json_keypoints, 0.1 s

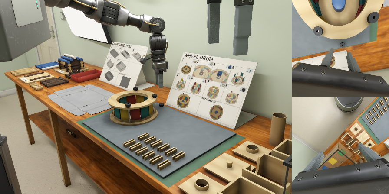R 539 -284 472, 0 0 -100, 0 100 0, 110. L 532 523 140, 0 0 -100, -11 99 -1, 42. Base. Camera 358 -732 552, 7 93 -35, 99 -10 -6
{"right": {"points": [539.3, -283.8, 591.9, 539.4, -348.9, 471.9, 539.4, -218.9, 471.8]}, "left": {"points": [532.1, 524.1, 260.0, 528.6, 554.2, 139.8, 535.7, 492.8, 140.1]}, "base": [0.0, 0.0, 0.000]}

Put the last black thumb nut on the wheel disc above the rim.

{"right": {"points": [539.7, -284.3, 591.6, 539.6, -349.2, 471.6, 539.7, -219.2, 471.6]}, "left": {"points": [539.8, 535.5, 226.3, 531.8, 565.9, 106.5, 547.0, 506.0, 106.2]}}
